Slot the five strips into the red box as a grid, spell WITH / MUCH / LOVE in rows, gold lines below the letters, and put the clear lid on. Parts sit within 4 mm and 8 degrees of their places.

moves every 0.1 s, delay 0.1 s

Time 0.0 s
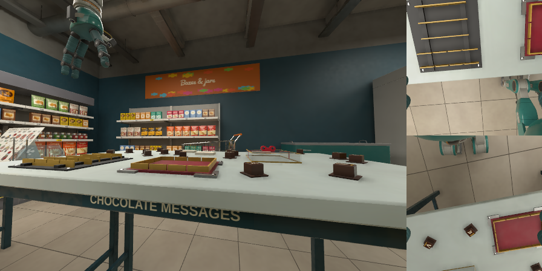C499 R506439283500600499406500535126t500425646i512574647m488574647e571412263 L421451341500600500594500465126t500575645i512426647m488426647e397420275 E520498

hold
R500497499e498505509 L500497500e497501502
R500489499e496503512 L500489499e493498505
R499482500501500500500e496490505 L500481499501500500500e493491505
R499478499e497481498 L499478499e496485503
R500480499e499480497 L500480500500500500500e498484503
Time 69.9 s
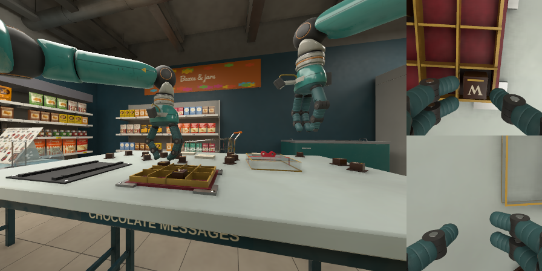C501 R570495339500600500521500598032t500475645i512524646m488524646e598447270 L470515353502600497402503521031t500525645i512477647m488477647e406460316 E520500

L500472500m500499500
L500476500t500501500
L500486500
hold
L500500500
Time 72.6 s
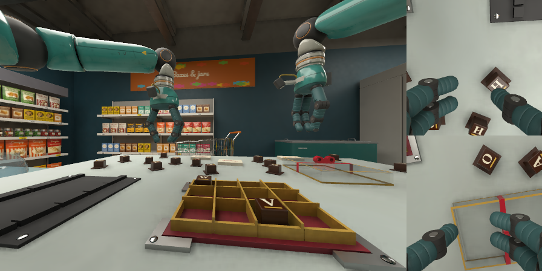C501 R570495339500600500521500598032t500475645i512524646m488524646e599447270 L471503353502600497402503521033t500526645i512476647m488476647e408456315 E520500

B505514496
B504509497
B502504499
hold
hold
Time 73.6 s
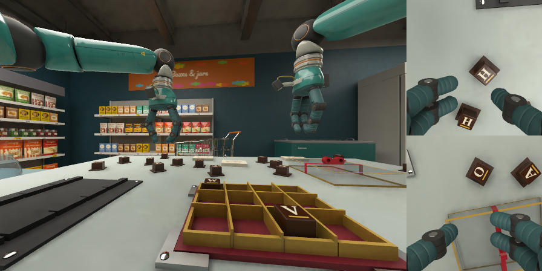C501 R568497339500600500524500597033t500474645i512524646m488524646e598448271 L468503354502600497402502521034t500526645i512475647m488475647e406456316 E520500

R485515508500516500500 L465505523500506500500
R486515507500518500500 L461506526501508501500
R486516507500519500500 L459507527501510501500
R488517506500519500500 L459507528501510500500
R489518505500517500500 L458507528501510500500
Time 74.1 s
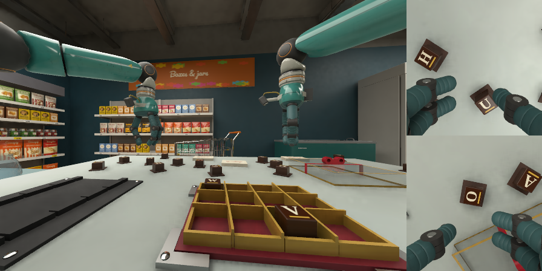C501 R560506343500600500554500584035t500473645i512526646m488526646e592451275 L448506367501600497406502535036t500527645i512474647m488474647e400458313 E520500

R491518504500514500500 L458506527501510501500
R494517503500510500500e496505503 L459506527501509501500
R498513502500505500500e499502501 L462507526501509501500e504501502
R499507501 L465508524501508501500
R500503500 L475508518
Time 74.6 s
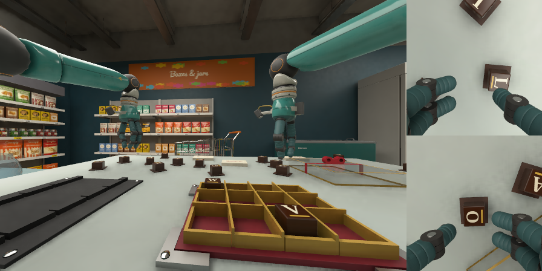C501 R557514345500600499569500572035t500473645i512526646m488526646e590455278 L426510382500600499414501551036t500527645i512474647m488474647e400460313 E520500

R500503500 L485511510501502500500
L493509505
L498506502
L500503500
hold
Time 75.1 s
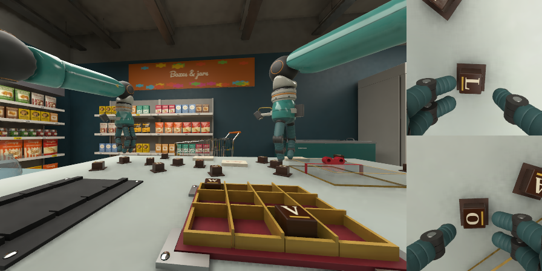C501 R557515345500600500569500573035t500473645i512526646m488526646e590455278 L420515386500600500416500554036t500527645i512474647m488474647e402462315 E520500

L500501500
hold
hold
hold
R499506500501501500500 L502506499
R499513501 L503512498500499500500t500498500i500502500m500502500
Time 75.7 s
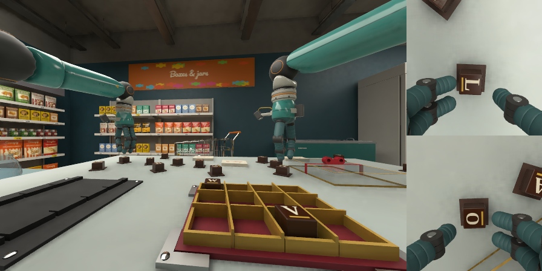C501 R557515345500600499569500573035t500473645i512526646m488526646e590455278 L420515386500600500416500553036t500527645i512474647m488474647e402463314 E520500

R500516501500501500500t500504499i500497499m500497499 L502515499t500496499i500504499m500504499
R499514501t500503500i500497500m500497500 L501513500t500497500i500503500m500503500
R499509500t500504500i500496500m500496500 L500508500t500496500i500505500m500505500
R500504500t500504501i500497501m500497501 L500503500t500496500
R501501500t500504500i500496500m500496500 L500501500t500496500i500504500m500504500
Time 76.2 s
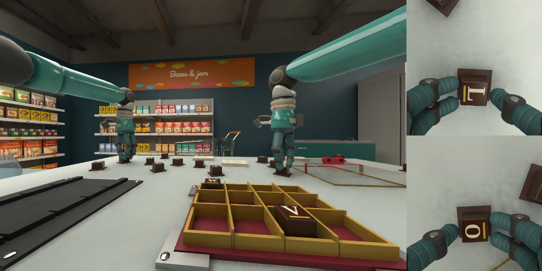C501 R556522345500600500570500572030t500476645i512523646m488523646e590459279 L421521386500600500415500553030t500524645i512477646m488477646e401465314 E520500

Ri500498500m500498500 Lt500496499i500503499m500503499
Rt500512495i500491497m500491497 Lt500487495i500510496m500510496
Rt500520492i500485495m500485495 Lt500479491i500517494m500517494
Rt500520491i500484494m500484494 Lt500479491
Rt500519492 Lm500516494
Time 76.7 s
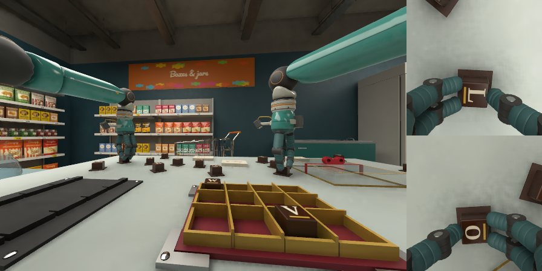C501 R556522345500600500570500572022t500481645i512520646m488520646e590459279 L421522386500600500415500553022t500520644i512481646m488481646e401465314 E520500

Rt500518493i500485495m500485495 L500498500
Rt500517493 L500489500m500515495
L501480498t500481492
Ri500486495m500486495 L506476492500501500500
L513477484500502501500i500515495
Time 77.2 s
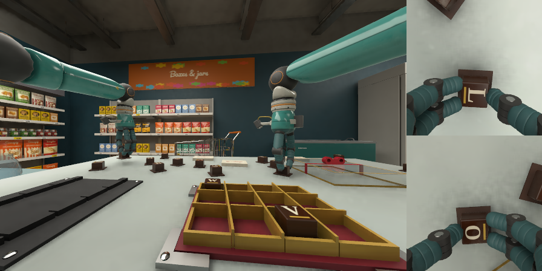C501 R556522345500600500570500572022t500481644i512520646m488520646e590459278 L421516385500600500415500553022t500520644i512481646m488481646e401463314 E520500

Rt500516494 L523484472500505501500
L530492463500509500500t500482493i500514495m500514495
L534497459500513499500
L535499458499515499500
L535500458499516500500
